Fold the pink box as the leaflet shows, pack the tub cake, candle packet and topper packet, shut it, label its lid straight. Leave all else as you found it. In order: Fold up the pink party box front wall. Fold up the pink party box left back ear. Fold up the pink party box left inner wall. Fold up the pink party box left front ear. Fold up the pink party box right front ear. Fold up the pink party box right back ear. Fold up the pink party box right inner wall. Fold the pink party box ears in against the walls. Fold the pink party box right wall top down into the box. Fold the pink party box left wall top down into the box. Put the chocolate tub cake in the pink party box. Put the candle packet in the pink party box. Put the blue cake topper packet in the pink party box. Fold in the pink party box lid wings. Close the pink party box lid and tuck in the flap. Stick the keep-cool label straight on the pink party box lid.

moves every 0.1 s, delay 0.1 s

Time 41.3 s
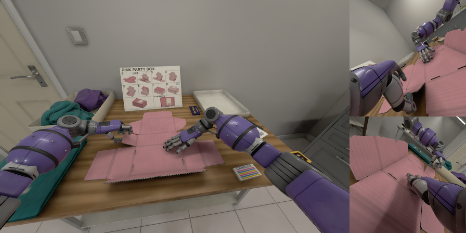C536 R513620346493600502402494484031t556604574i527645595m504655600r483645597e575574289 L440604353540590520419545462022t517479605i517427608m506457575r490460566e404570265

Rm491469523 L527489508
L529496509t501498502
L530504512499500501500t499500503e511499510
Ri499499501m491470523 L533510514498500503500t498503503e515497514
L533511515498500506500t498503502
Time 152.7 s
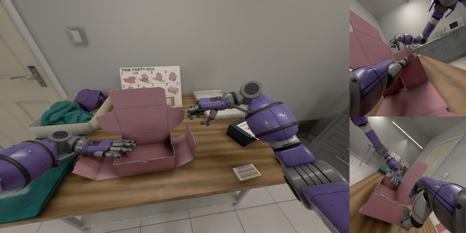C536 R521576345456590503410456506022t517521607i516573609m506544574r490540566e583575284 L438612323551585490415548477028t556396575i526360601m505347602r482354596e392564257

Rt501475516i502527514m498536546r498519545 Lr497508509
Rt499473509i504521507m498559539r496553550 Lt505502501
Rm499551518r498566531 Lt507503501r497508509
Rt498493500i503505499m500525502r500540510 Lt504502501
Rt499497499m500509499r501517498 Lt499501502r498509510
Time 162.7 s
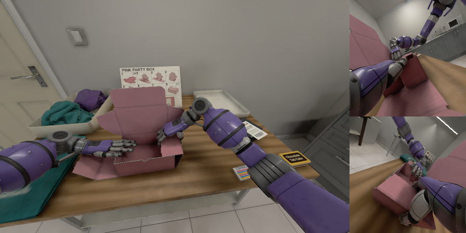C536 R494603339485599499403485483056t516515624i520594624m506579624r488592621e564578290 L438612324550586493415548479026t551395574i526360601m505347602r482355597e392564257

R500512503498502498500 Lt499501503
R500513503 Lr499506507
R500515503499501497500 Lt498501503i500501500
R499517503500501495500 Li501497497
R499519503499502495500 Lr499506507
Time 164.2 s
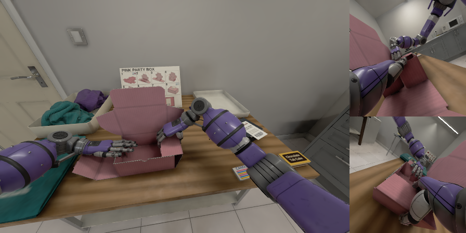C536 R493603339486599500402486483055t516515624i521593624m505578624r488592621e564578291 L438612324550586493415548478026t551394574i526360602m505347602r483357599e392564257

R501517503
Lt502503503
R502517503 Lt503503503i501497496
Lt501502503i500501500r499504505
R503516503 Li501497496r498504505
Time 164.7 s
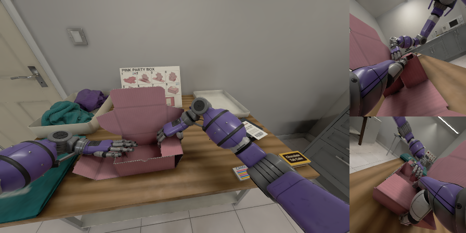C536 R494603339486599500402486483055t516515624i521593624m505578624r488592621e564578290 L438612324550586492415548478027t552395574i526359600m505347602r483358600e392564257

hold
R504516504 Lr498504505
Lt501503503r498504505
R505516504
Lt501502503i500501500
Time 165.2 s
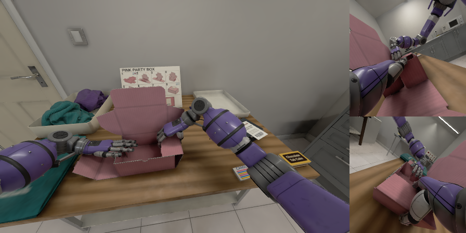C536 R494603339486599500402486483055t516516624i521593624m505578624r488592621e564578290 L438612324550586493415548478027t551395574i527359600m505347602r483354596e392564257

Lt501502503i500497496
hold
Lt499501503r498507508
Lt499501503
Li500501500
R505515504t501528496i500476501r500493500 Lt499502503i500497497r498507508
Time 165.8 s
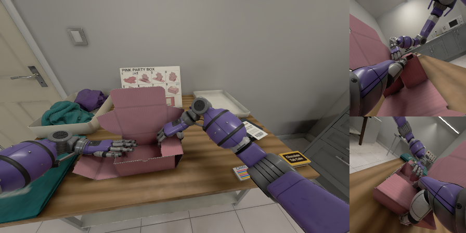C536 R494603339486599500402486483055t516516624i521594624m505578624r488592621e564578291 L438612324550586493415548478027t551395574i526359600m505347602r482354596e392564257

R503512503498502498500t501513500i500489502m500498500r500497500 Lt500502503
R501508503498502500500t500499500i500500501m500501500r500500501 Lt502502503r499508508
R498504502498501502500i500501500r500501501 Lt501502502i500500499
R496500501498501503500t500499500m499501500r500501500 Li500500499r499507508
R496496501498501505500i500499500m500502500r500501500 Lt500502503i500500499r499506507
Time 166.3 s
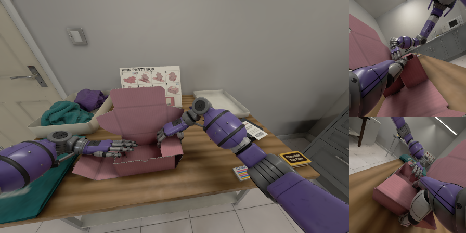C536 R493603339483599498403483483062t516512624i521597623m506580624r487594621e564578290 L438612324550586493415548479027t552395574i526359600m505347602r483357599e392564256

R497493501498501508500t500499500i500502500m500504500r500503500 Li501497496r498506507
R499491502498501510500t500490500i500506501m499513501r500509500 Lt500501503
R501491502498500511500t500483499i500509500m498520500r500513500
R503492502498500512500t500479497i500507499m498522500r500510500 Lt498501502
R503494502497500513500t500480495m499513500r500503500 Li500497496
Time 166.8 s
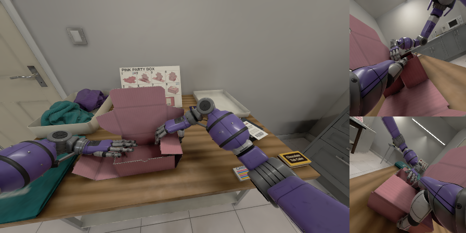C536 R492599339468595495407468484085t516500624i521605624m505594625r487604621e565580288 L438612324550586493415548479027t553395575i527360601m505347602r483355597e392564256

R503494502497500513500t500487495i500500501m500505501 Lt500502502r497507507
R502493502498500512500t500494497m500500501
R503494501498500511500t502501499i500498501r500499500 Lt501502503r497507507
R504494502498500511500t501505502 Lt500501503
R504494502498500511500t499507503 Lt499501503
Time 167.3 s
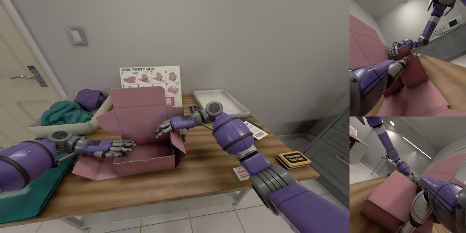C536 R494593339445583492418445486096t517480619i521606624m504607625r487607621e565584284 L438612324550586493415548479027t551395574i526360601m505347602r483356599e392564256

R504493502498500511500t500508504
R504493502498500511500t500508503 Lt499502503
R504494502498500510500t504507502
R501495501498500509500t501506501 Lt499501503
R497494501498500508500 Lt500502503
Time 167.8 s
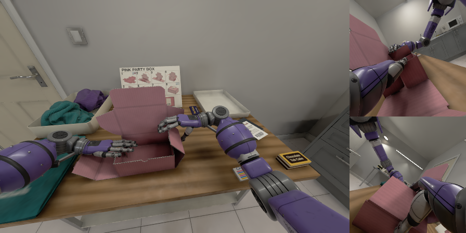C536 R495589339431571489430430488096t517490623i521606624m504606625r487607621e564586283 L438612324550586493415548479027t551395574i526359601m505347602r482357599e392564256

R490495500498500506500t499501500 Lr498505506
R484496499499500503500
R486498499 Lt498501503r498505506
Rt499502500 Lt497500503
R497501501 Li500501500r498506507
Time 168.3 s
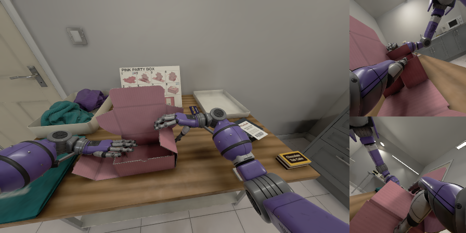C536 R491586338424564488436423490096t517489623i521606624m504606626r487607621e561588282 L438612324550586493415548479027t551395574i526359601m505347602r482354596e392564256

Rt499503500 Lt500502502i500497496
Lt497501502r498506507
Rt498503500 Lt499502502
Lt499501502
hold
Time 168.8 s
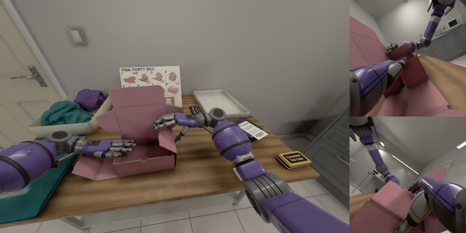C536 R490586338425565488436424490096t517489622i521606624m504606626r487607621e561588282 L438612324551586493415548479027t550395574i526359601m505347602r482353595e392564256

R498501501 Lr498507508
Lt498500502i500501500r498508508
Li501497496r498508508
Rt498503501 Lr498509509
Lt499502503r499508508
Lt500503503r498507507
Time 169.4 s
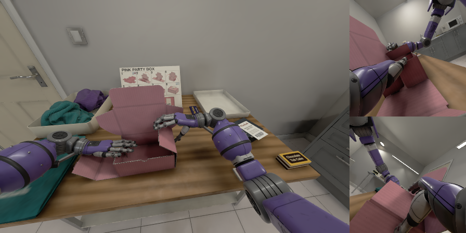C536 R490586338425565488436424490096t517489622i521606624m504606626r487607621e561588282 L438612324551586493415548479026t551394574i526360601m505347602r482356598e392564256

Rt498504501
Lt501502504i500501500r498505506
Rt497504500 Li500497496
Lt500502504
hold
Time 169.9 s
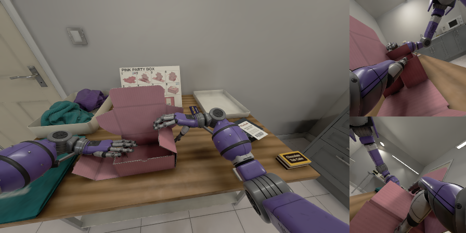C536 R490586338425564488436424490096t516489622i521606624m504606626r487607621e561588282 L438612324550586493415548479026t552395574i526361602m505347602r482356598e392564256

Lt499502503
Lt499502503i500501500r499506507
Lt500502503i500497496
Lt500502503
Rt497503501 Lt499501503
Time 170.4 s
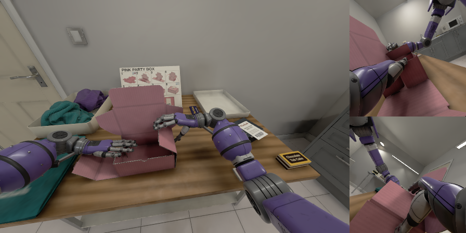C536 R490586338425565488436424490096t516490622i521606624m504606626r487607621e561588282 L438612324551586493415548479027t551395575i526360602m505347602r483354597e392564256

hold
Lt499501502
Li500501500
hold
Lt500501502i501497496
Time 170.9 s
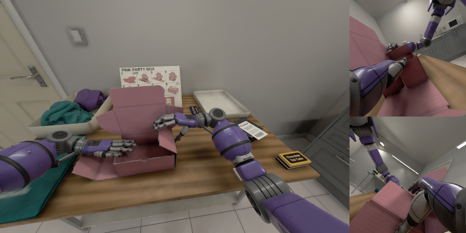C536 R490586338425564488436424490096t515489622i521606624m504606626r487607621e561588282 L438612324551586493415548479026t551395575i526362603m505347602r483354597e392564256

hold
Rt498510503i500491501m500496499r500496500 Lr498508508
R498502501t499509503i500486502m500490500r500490500
R498503502500500499500t499508502i500485501m500488500r500488500
R499504502t500505501i500492500m500487500r500488500 Lt498501502i500497496
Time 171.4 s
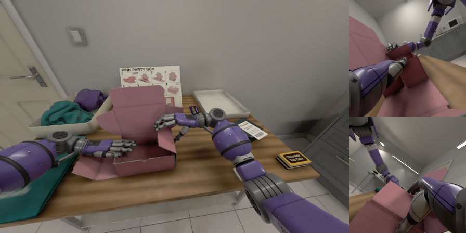C536 R490586338425565488436424490092t515490623i521596625m504599625r487599621e561588282 L438612324550586493415548479027t551395574i527360601m505347602r483357599e392564256

R499504502501500499500t500507502i500499500m500499500r500494500 Lr498507507
R500505502t499514503i500497501r500499500 Lt498501503
R499505502500500499500r500499500 Lt498501503r498505506
R499505502500500498500t498511502i500494501m499499500r500498500 Lr498504505
R498504501t499508501i500497500r500499500 Lt498501503r498506506
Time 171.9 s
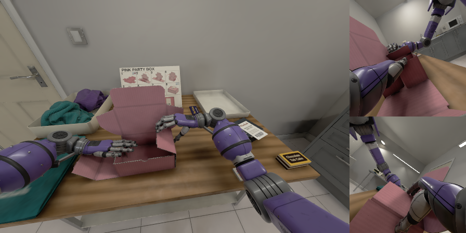C536 R491587338426567488434425489085t516495625i521592626m504597625r487592621e561588282 L438612324550586493415548479026t550394574i526360601m505347602r482355598e392564256

R498504501500499499500t499507501m500499500r500499500 Lr498506507
R498505501500499499500 Lt499501503
R498505502500500497500 Lt499502503
R498505501501500496500 Lt500502503
R498505501501500496500 Lt501502502r498507508
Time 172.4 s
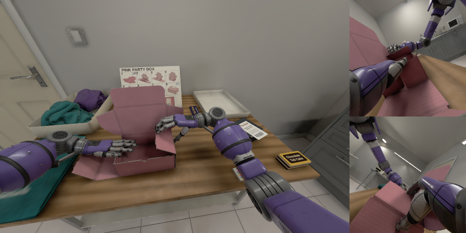C536 R491589339429570488431428489080t516499625i521591626m504596625r488590621e562587283 L438612324550586493415548479027t551395575i526360601m505347602r482354596e392564256

R498505501500500496500 Lt500502502
R498505502500500496500t499504500i500497500m500498500r500499500 Lt499501502r499507508
R499505502501500496500
R499505501501500496500t499504500m500498500r500499500 Lt499501503r499508508
R499505501501500496500t499504500i500497500m500498500r500499500 Lt498501502r499508509
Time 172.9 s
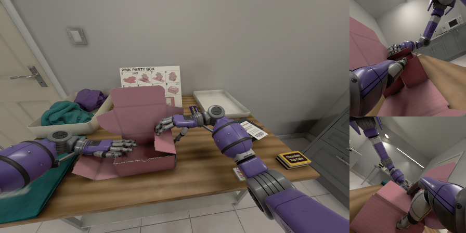C536 R491591339435576490425435487074t516503625i521590625m504594625r488589621e563586284 L438612324550586493415548479027t551395574i526360601m505347602r482355597e392564256

R500505501500500495500i500496500m500497500 Lr499508508
R499504501501500494500t500503500r500499500
R498505502502500490500t500503500i500496500m500497500r500499500 Lt499501503
R498506502502500487500t500503500i500496500r500499500 Lr498507507
R498506501502500486500t500503500i500496500m500498500r500499500 Lr498507507
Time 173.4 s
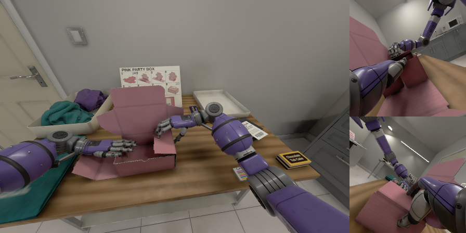C536 R491593339446584491418445486068t515506625i521587625m504591625r488588621e564584285 L438612324550586493415548479027t550394574i526359601m505347602r482357599e392564256

R497506501502500485500t500505500i500495500m500497500r500499500
R497507501502500485500t500506499i500494500m500497500r500498500 Lr499507507
R498507501503500486500t500507499i500493500m500496500 Lt499501503r499506507
R498507501503500486500t500506499i500493500m500495500
R497507501502500487500t500503500i500493500m500495500r500499500 Lt500502503r499506506
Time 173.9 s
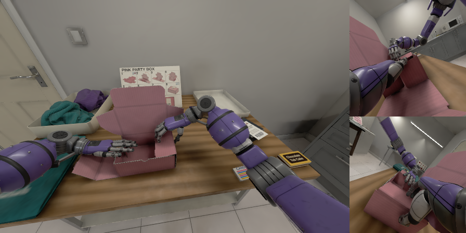C536 R491596339470595496406470484057t515513624i521583625m504586625r488586621e564580289 L438612324550586493415548479027t552395574i526359601m505347602r482356599e392564256

R498505501501500493500t500503500i500492500m500495500r500499500 Lt498501502i500501500r499505506
R499503501500500498500t500504500m500496500 Lt499502502i500497496r499504505
Rt500506500m500497500r500499500 Lt501502503
Ri500494499m500497499 Lr499506507
Rt501506499r500499500 L500515497t500502503r499508508
